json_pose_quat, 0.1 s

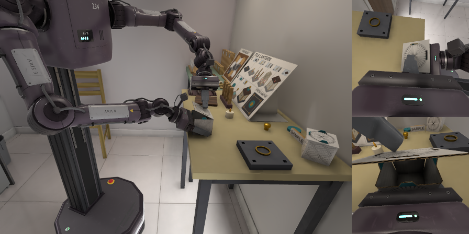R 569 92 919, 84 34 -42, 38 -92 0, 83. L 559 105 1014, 25 -63 -74, -93 -37 0, 0. Base. Camera 674 -575 1299, -30 84 -45, 94 35 3
{"right": {"position": [0.569, 0.092, 0.919], "rotation": [0.104, -0.827, -0.164, -0.527], "gripper": 0.083}, "left": {"position": [0.559, 0.105, 1.014], "rotation": [0.202, 0.772, -0.522, 0.300], "gripper": 0.000}, "base": [0.000, 0.000, 0.000]}

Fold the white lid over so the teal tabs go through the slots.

{"right": {"position": [0.569, 0.092, 0.918], "rotation": [0.103, -0.828, -0.164, -0.526], "gripper": 0.077}, "left": {"gripper": 0.003}}
